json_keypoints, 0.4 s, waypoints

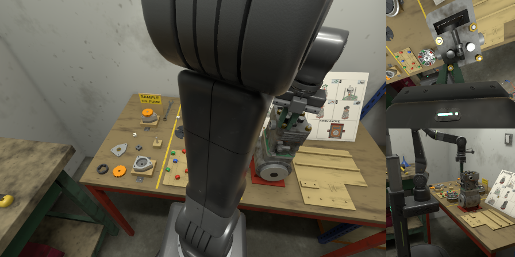R 339 -199 1132, 0 0 -100, -25 -97 0, 14. Base. Head 9 46. Camera -91 11 1517, 69 11 -72, 15 -99 0
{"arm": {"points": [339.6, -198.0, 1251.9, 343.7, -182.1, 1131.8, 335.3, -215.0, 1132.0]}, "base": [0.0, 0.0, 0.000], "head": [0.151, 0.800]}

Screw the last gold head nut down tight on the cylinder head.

{"arm": {"points": [339.7, -197.5, 1252.4, 345.6, -174.3, 1132.4, 333.6, -221.7, 1132.5]}, "base": [0.0, -0.3, 0.000], "head": [0.148, 0.798]}
